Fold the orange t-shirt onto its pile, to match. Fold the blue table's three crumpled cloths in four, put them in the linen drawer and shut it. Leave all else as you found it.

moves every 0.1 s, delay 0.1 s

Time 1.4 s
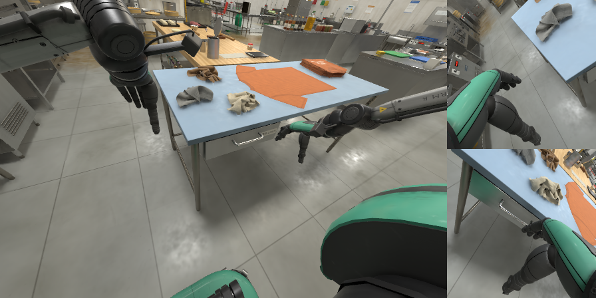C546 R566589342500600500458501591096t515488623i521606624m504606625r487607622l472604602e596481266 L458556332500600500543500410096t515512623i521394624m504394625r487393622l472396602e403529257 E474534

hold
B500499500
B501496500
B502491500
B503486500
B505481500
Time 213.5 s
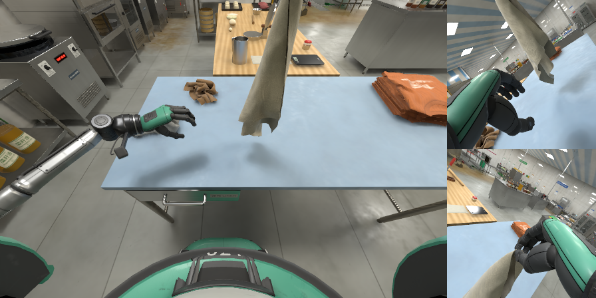C553 R528504342526589538576457550000t517546621i521558625m504555624r487553622l473556609e573478275 L466593342561575526432566470050t515485624i521421625m504421625r488420621l473418610e383571249 E500548

hold
hold
hold
hold
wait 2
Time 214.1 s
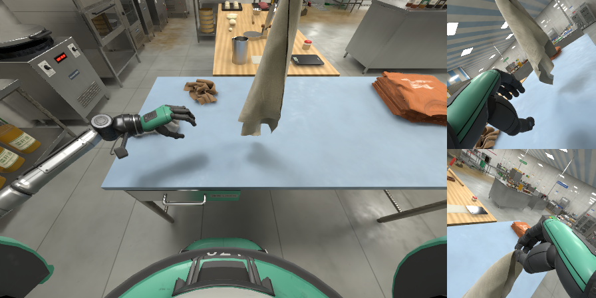C553 R528504342526589538576457550000t517546621i521558625m504555624r487553622l473556609e573478275 L466593342561575526432566470050t515485624i521421625m504421625r488420621l473418610e383571249 E500548

hold
hold
hold
hold
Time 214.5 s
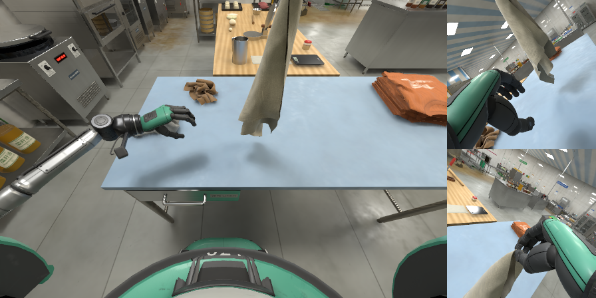C553 R528504342526589538576457550000t517546621i521558625m504555624r487553622l473556609e573478275 L466593342561575526432566470050t515485624i521421625m504421625r488420621l473418610e383571249 E500548

hold
hold
hold
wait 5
Le503505499
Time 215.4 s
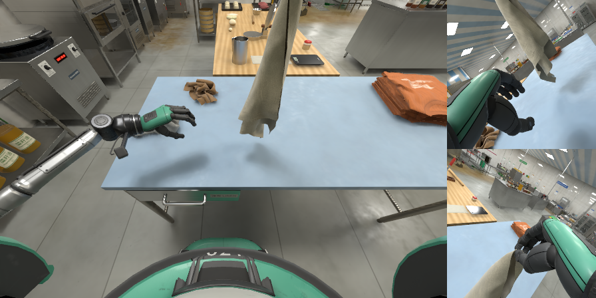C553 R528504342526589538576457550000t517546621i521558625m504555624r487553622l473556609e573478275 L466593342561575526432566470050t515485624i521421625m504421625r488420621l473418610e383571249 E500548

Le508513497
L501500500500501500500e513519496
Le515520495
L500499499500499499500t500495500i500505500m500505500r500505500l500503500e513517494
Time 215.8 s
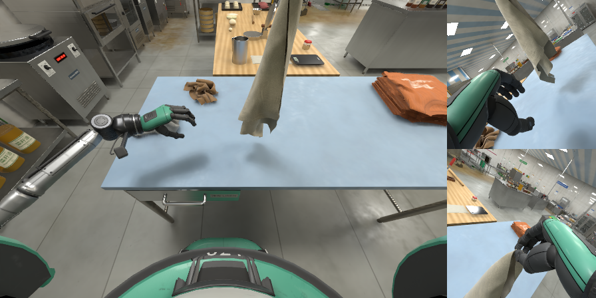C553 R528504342526589538576457550000t517546621i521558625m504555624r487553622l473556609e573478275 L466593342561575526431567471050t515485624i521421625m504421625r488420621l473418610e388578248 E500548

Re498496497 L500499497499497498500t500494500i500503500m500502500l500505500e508512491
R499500500 L500499495498496497500t500499500i500501500m500502500r500501500l500500499
R498499500e495494494 L499499494498496497500t500498500i500501500m500501500r500502500l500502500
R497499500e494493494 L500498494498495496500t501491498i500506499m500504499l500501500
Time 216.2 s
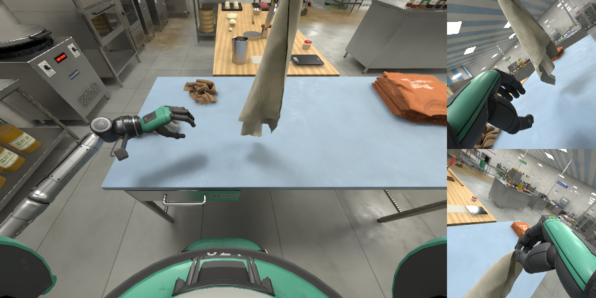C553 R528504342526589538576457550000t517546621i521558625m504555624r487553622l473556609e572477274 L466593340563573527435568466043t515482624i521424625m504424625r488423622l473421609e389581243 E500548

R497499501e494494495 L500498494497494496500t500498500i500501500m500501500
R497499501501500499500e494494496 L500498493497493495500t500493499i500504500m500503500
R496500501e493495496 L501499492496493495500t499504501i500498501m500500501
R495499501501500499500e492495497 L502498492496492494500
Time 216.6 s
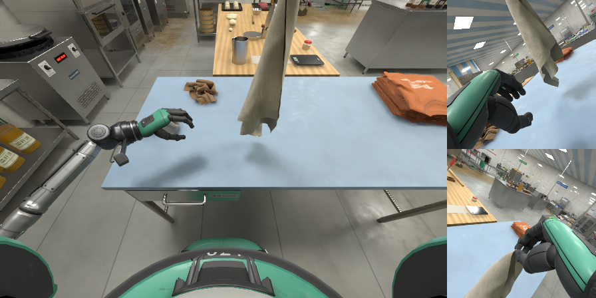C553 R527504343526589538575456549000t517546621i521558625m504555624r487553622l473556609e570474272 L466592338565570530443570458034t515476624i521428625m504427625r488425622l472423609e388581238 E500548

R495500502 L501498492496492494500m500499500
R494500502501500499500 L501498491496491493500
R494500502 L502498491495491493500t500501500
R494499502501500498500 L503498491495490493500
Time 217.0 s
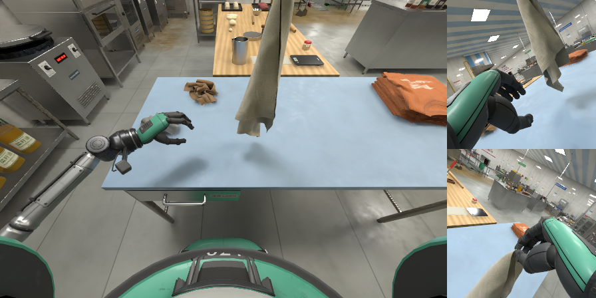C553 R524504344528588539575455549000t517546621i521558625m504555624r487553622l473556609e567474272 L466591334567566534456572447039t515480624i521426626m504426625r488425622l472423609e387580230 E500548

R493500502 L503497491495490493500
R493500502501500499500 L503497491495490492500
R493500502501500499500 L504497491495489492500
R492500503501500498500 L505498492494488492500
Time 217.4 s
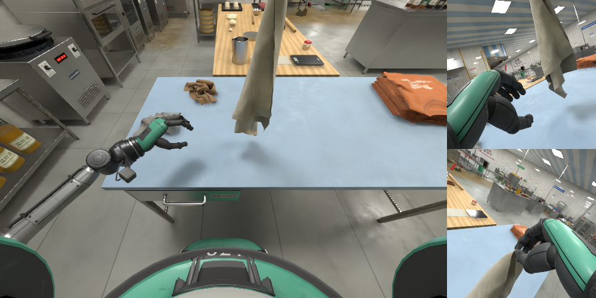C553 R522504345529587540574453548000t517546621i521558625m504555624r487553622l473556609e564474273 L467590331568562538470572437040t515480624i521426626m504426625r488425622l472423609e385578226 E500548

R492500503502500498500 L505497492494489491500
R492500503 L505497492494489491500
R492500503501500498500 L506498492494488491500
R492500503501500498500 L505498493494487491500
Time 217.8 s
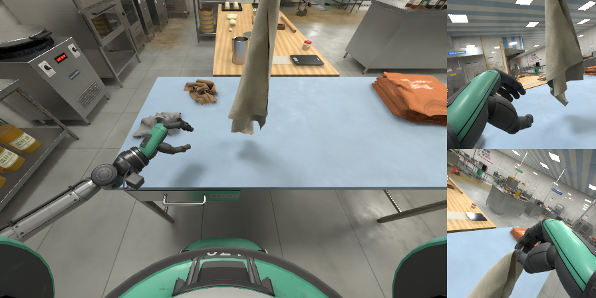C553 R518504346531585542573450547000t517546621i521558625m504555624r487553622l473556609e559474274 L470589328569557546493568427040t515480624i521426626m504426625r488425622l472423609e377565229 E500548

R491500503501500498500 L505498494494487491500
R491499503502500498500 L506497495494487492500
R491499503 L507497495493488491500
R492500503501500499500 L508497495493488491500
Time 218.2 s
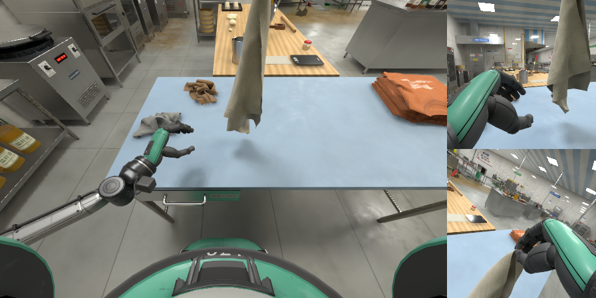C553 R515504348534583543571447546000t517546621i521557625m504555624r487553622l473556609e555475275 L472588326566552554516560422040t515480624i521426626m504426625r488425622l472423609e378568229 E500548

R491500503501500498500 L508497496494487491500
R492500503502500498500e488500499 L508497496494487491500
R491500503502499498500 L508497496494488491500
R491499503 L508497498494488491500
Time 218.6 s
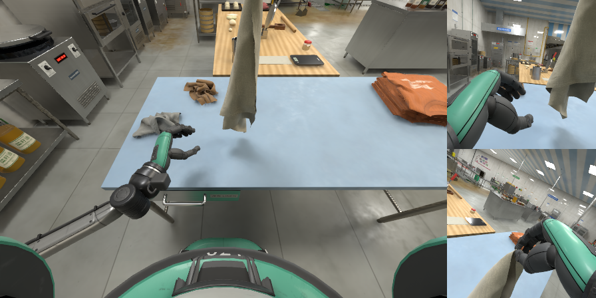C553 R511504349536582545570444545000t517546621i521557625m504555624r487553622l473556609e550475275 L475587324563549561538549422040t515480624i521426626m504426625r488425622l472423609e385578227 E500548

R491500503501500498500 L508496499495488491500
R492500503501500498500 L509497499496488491500
R492500503501500498500 L510497499498487490500
R492500502501500499500e493506506 L511498500499487490500
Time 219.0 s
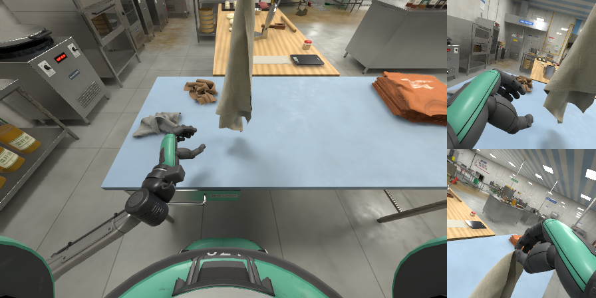C553 R508504351538580546568442545000t517546621i521557625m504555624r487553622l473556609e547476276 L478585323558546567555538426040t515480624i521426626m504426625r488425622l472423609e394587226 E500548

R492500502502500498500e494507508 L513498500500488491500
R493500503e494507507 L514498501500489491500
R493500503501500499500e494506506 L514498501500489491500
R493500502501500499500e494507506 L514498502500489491500
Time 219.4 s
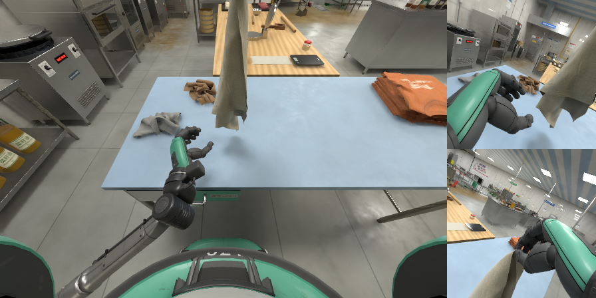C553 R504504352540579547567440544000t517546621i521557625m504555624r487553622l473556609e544478279 L483584324551538577572529437040t515480624i521426626m504426625r488425622l472423609e411598224 E500548

R494499502501500498500e494506505 L515497502500489491500
R494500502e495506504 L515498502500490492500
R495500502501500499500e495505504 L515498502500491492500e532507506
R495500502 L515498502500492492500e525505513
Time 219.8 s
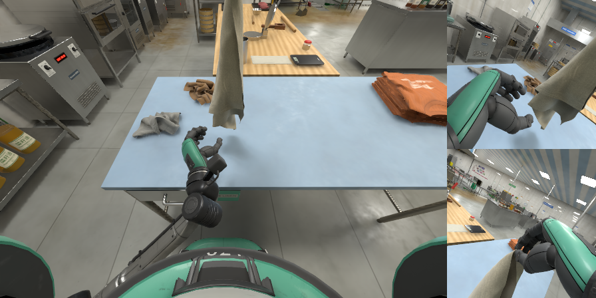C553 R501504353542577548566438543000t517546621i521557625m504555624r487553622l473556609e541481281 L490583325542532585586517451040t515480624i521426626m504426625r488425622l472423609e430604224 E500548

R495500502501500499500 L514498502499492493500e523504515
R495500502 L513498503499492494500e524502511
R496500501501500499500 L512499503500493494500e525501506
R497500500 L511499502500494495500e522500504
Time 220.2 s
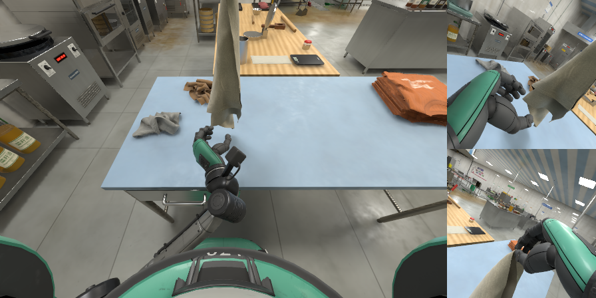C553 R500504354543576549565437542000t517546621i521557625m504555624r487553622l473556609e538482282 L496582326535529589592508462040t515480624i521426626m504426625r488425622l472423609e440605229 E500548

R498500500 L510499502500494496500
R498499501 L509498502500495496500
L508499502500496496500
L505499501500497497500
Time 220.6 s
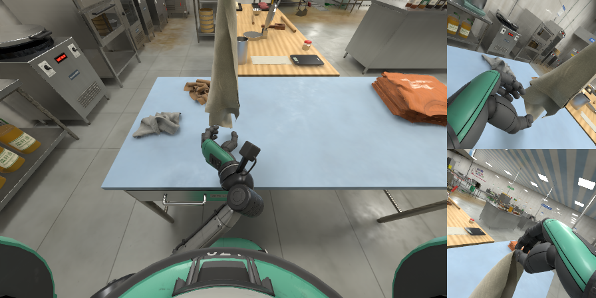C553 R499504354543576549565436542000t517546621i521557625m504555624r487553622l473556609e537483282 L500582327529526592595502469040t515480624i521426626m504426625r488425622l472423609e448605230 E500548

hold
hold
R500499499500500499500 L500500500
hold
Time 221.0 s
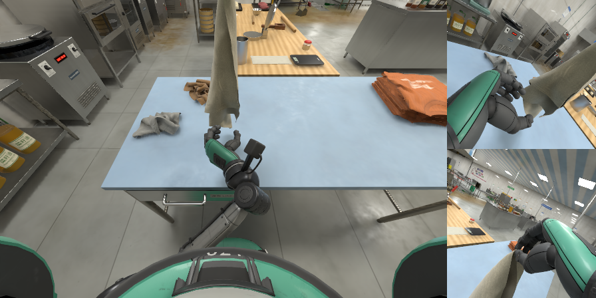C553 R499504354543576549565436542000t517546621i521557625m504555624r487553622l473556609e537483282 L501582327528526593596500471040t515480624i521426626m504426625r488425622l472423609e449605231 E500548

R500500500
hold
hold
L500500500
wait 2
L500501501
L501501502
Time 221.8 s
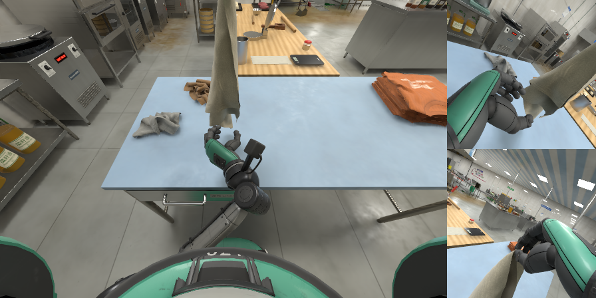C553 R499504354544575549564436542000t517546621i521557625m504555624r487553622l473556609e537483282 L501582328528526593596500471040t515480624i521426626m504426625r488425622l472423609e449605231 E500548

L504501505e502500508
L506501507501499500500e502500513
L507501508e502499516
L507501510501499500500e502498517
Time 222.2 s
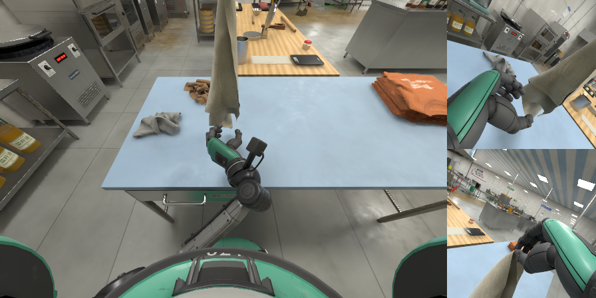C553 R499504354544575549564436542000t517546621i521557625m504555624r487553622l473556609e537483282 L502582330527525593596500472040t515480624i521426626m504426625r488425622l472423609e450604235 E500548

L508502512501499499500e501498521
L508503513501498499500e500497524
L508503514502498500500e500496526
L507503514e499494525
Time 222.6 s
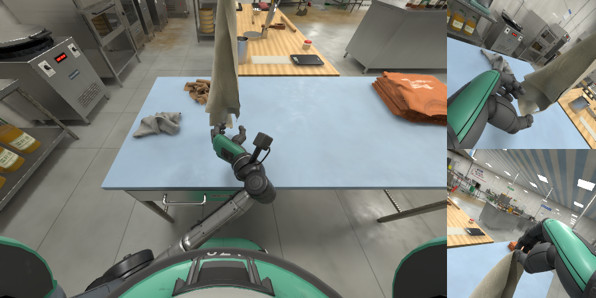C553 R499504354544575549564436542000t517546621i521557625m504555624r487553622l473556609e537483282 L505583334525523594597500474040t515480624i521426626m504426625r488425622l472423609e451604242 E500548

L506504515501499500500e499494525
L506503515e499493524
L505503515e498493524
L505502514500500500500e498492522
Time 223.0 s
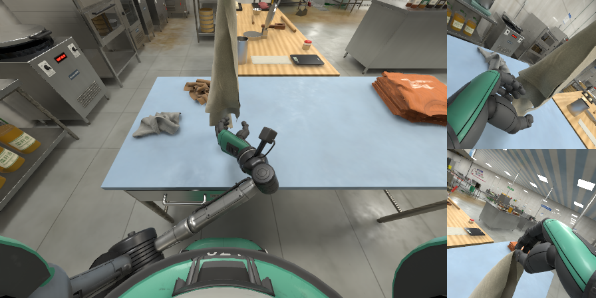C553 R499504354544575549564436542000t517546621i521557625m504555624r487553622l473556609e537483282 L508585342523521595597500476040t515480624i521426626m504426625r488425622l472423609e450600255 E500548

L504503513e500494515
L503502512e502495509
L502502510e502496508
L502501509e500496509
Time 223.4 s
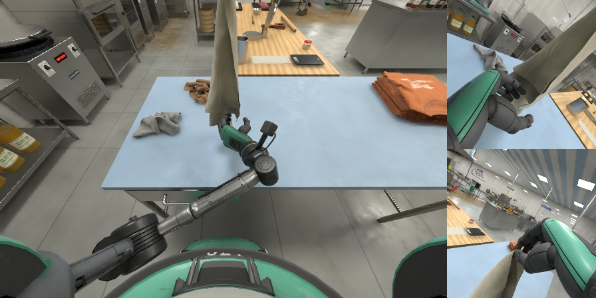C553 R499504354544575549564436542000t517546621i521557625m504555624r487553622l473556609e537483282 L510586347523521595597500476040t515480624i521426626m504426625r488425622l472423609e451598261 E500548

L501502507e498496510
L500501504e497496508
Le498498505
hold
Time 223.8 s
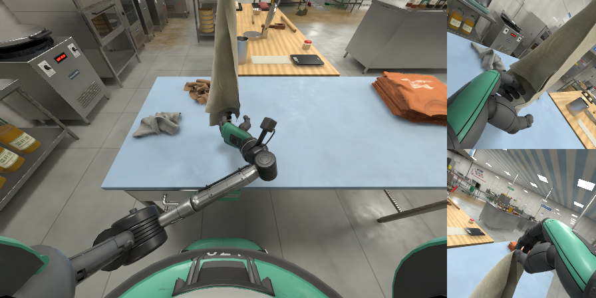C553 R499504354544575549564436542000t517546621i521557625m504555624r487553622l473556609e537483282 L510587350523521595597500476040t515480624i521426626m504426625r488425622l472423609e450596264 E500548

hold
L500499500
Lt500498500i500502500m500502500r500502500l500502500
Lt501495499i500503499m500501499
Lt500498500i500503500m500502500r500502500
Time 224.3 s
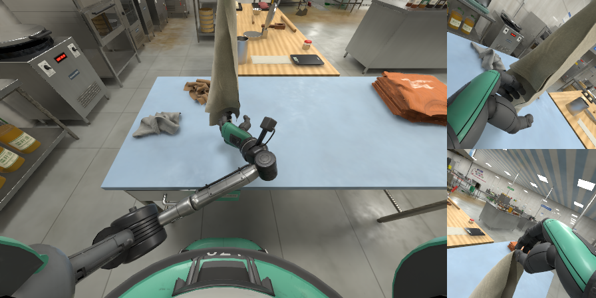C553 R499504354544575549564436542000t517546621i521557625m504555624r487553622l473556609e537483282 L510586350523521595597500476037t515478624i521427625m504427625r488427622l472424609e450596264 E500548

Lt500498500i500502500r500503500l500503500
Lt500493499i500504499m500502500
Lt500499500i500501500m500501500
Lt500495500i500503500m500502500r500503500l500503500
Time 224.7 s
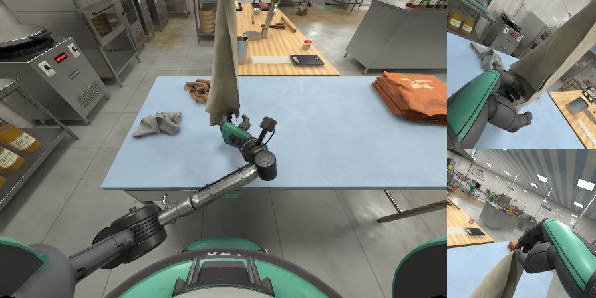C553 R499504354544575549564436542000t517546621i521557625m504555624r487553622l473556609e537483282 L510586350523521595597500476029t515473624i521431625m504429625r488430621l472427609e450596264 E500548

Lt500501501i500500501r500502500l500502500
Lt500499500i500501500m500501500l500502500
Lt501493498i500505499m500503499
Lt500499500i500503500m500502500r500503500l500503500
Li501500500m500499500
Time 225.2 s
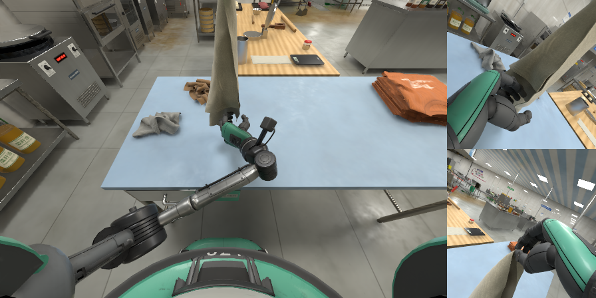C553 R499504354544575549564436542000t517546621i521557625m504555624r487553622l473556609e537483282 L510586350523521595597500476022t516470623i521434625m504431625r488432621l472430609e450596264 E500548

Lt500496499i500502499m500501500r500502500
Lt500502500i501500500m500500501
Lt500496499i500503500m500501500
Lt500492498i500505499m500502499
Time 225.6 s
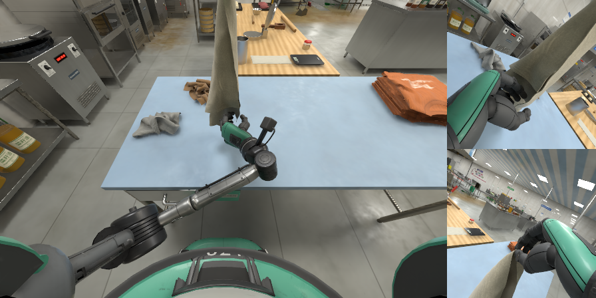C553 R499504354544575549564436542000t517546621i521557625m504555624r487553622l473556609e537483282 L510586350523521595597500476022t515470623i521435625m504432625r488434621l472432609e450596264 E500548

Lt500501501i500501500m500502500r500502500l500502500
Lt500504501m500500501
Lt500499500i500501500m500501500
Lt500501501i500500501m500504500
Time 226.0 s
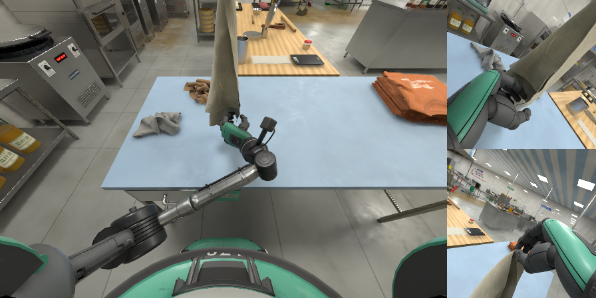C553 R499504354544575549564436542000t517546621i521557625m504555624r487553622l473556609e537483282 L510586350523521595597500476019t515469624i521437625m504433625r488436621l472434609e450596264 E500548

Lt500496499i500501500m500502499
Lt500502501i500499500m500501500
Lt500499500i500501500r500502500l500503500
Lt500494499i499504500m500502500
Lt500499500i500502500m500504500r500502500
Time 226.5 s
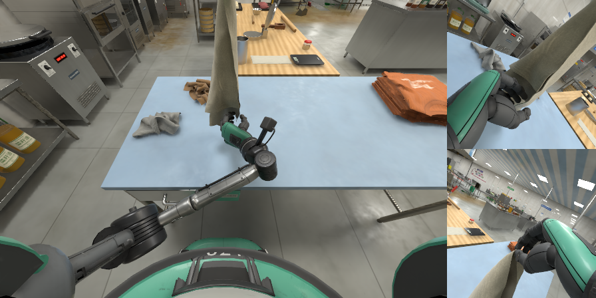C553 R499504354544575549564436542000t517546621i521557625m504555624r487553622l473556609e537483282 L510586350523521595597500476017t515468624i521437625m504435625r488437621l472434609e450596264 E500548

Lt500496499i500502499m500501500
Lt500502501i500501500m500501500r500502500l501502500
Li500499500r500502500
Lt500496499i500502500m500502500r500502500
Lt500500501i500501500
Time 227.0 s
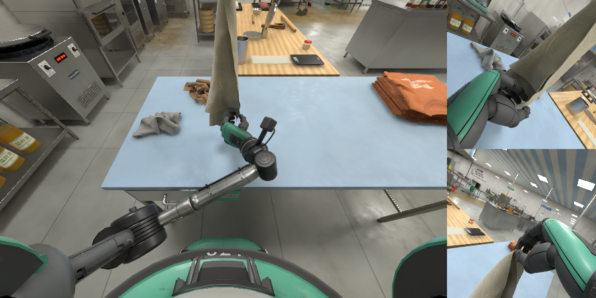C553 R499504354544575549564436542000t517546621i521557625m504555624r487553622l473556609e537483282 L510586350523521595597500476011t515465624i521440625m504438625r488440621l473438609e450596264 E500548

Lt500498500i500501500m499500500
Lt501493498i500503499m500502499r500504500l500504500
Lt500499500i500502500m500504500r500502500l500502500
Lt500498499i500500501m500501500r500503500l500503500
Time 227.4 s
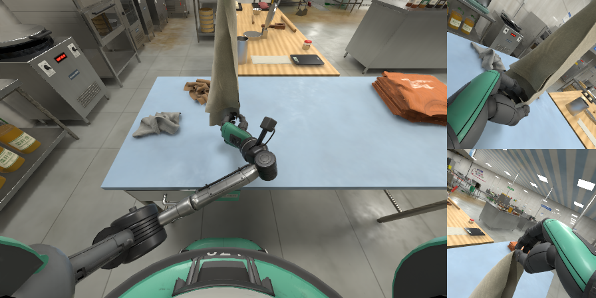C553 R499504354544575549564436542000t517546621i521557625m504555624r487553622l473556609e537483282 L510586350523521595597500476003t516460623i521443624m504441625r488443622l473441609e450596264 E500548

Lt499503501m500500501r499500500l499500500
Lt499500500r500502500l500503500
Lt500494498i500504498m500502499r500503500
Lt501488496i500507497m500504498l500503500
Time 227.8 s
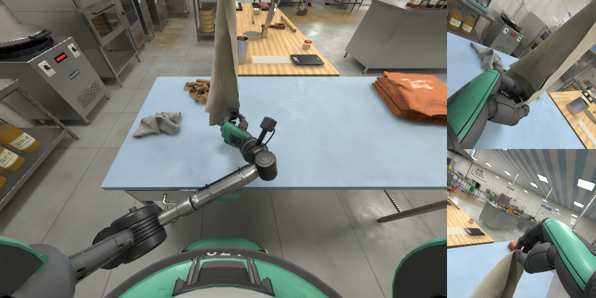C553 R499504354544575549564436542000t517546621i521557625m504555624r487553622l473556609e537483282 L510586350523521595597500476003t515460623i521443625m504441625r487445622l472443609e450596264 E500548

Lt500502501i500502500m500502500l500502500
Lt500506502i500497501m500503501r500505500l500505500
Lm500503501l500506500
Lm500505500r500505500
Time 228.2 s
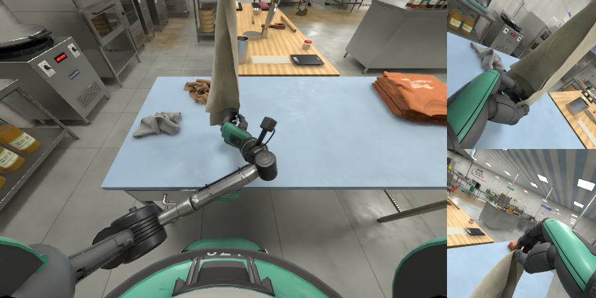C553 R499504354544575549564436542000t517546621i521557625m504555624r487553622l473556609e537483282 L510586350523521595597500476004t515463624i521442625m504445625r487450622l472448610e450596264 E500548

Lm500505500r500503500
Lm500505500
Lm500505500
Lt500493498i500504499m500501499r500498500l500498500
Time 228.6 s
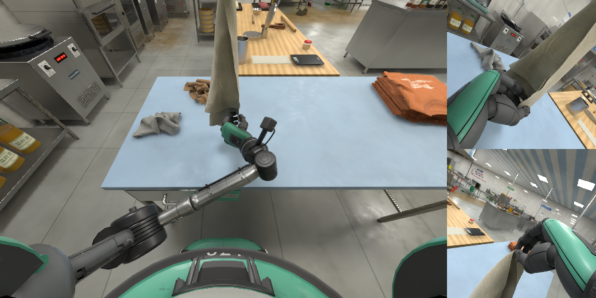C553 R499504354544575549564436542000t517546621i521557625m504555624r487553622l473556609e537483282 L510586350523521595597500476003t515464624i521441625m504451625r487453622l472451609e450596264 E500548

Lt501486496i499507498m500501498r500499500
Lt502482494i499509497m501503498l500499500
Lm501504498
hold
hold
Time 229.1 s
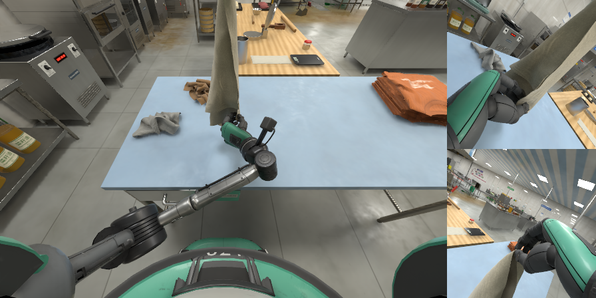C553 R499504354544575549564436542000t517546621i521557625m504555624r487553622l473556609e537483282 L510586350523521595597500476000t516458623i521445625m504450625r487452622l472449609e450596264 E500548

hold
hold
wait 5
R502501500500499500500 L496498498500502502500
R504502501500498500500e508502505 L491496495500505504500
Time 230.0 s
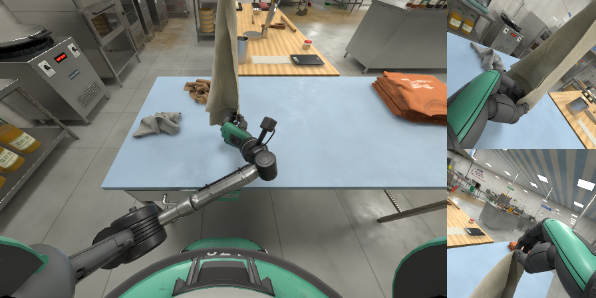C553 R499504354544575549564436542000t517546621i521557625m504555624r487553622l473556609e538482282 L510586349524522595597501475000t516458623i521445625m504450625r487452622l472449609e449597264 E500548

R505502501e510503506 L489495494500507505500
R505502501500498500500e509502504 L489495494500507505500
R505503501e510502503 L488495493499507505500
R506503501500498500500e510502504 L488495493499507506500
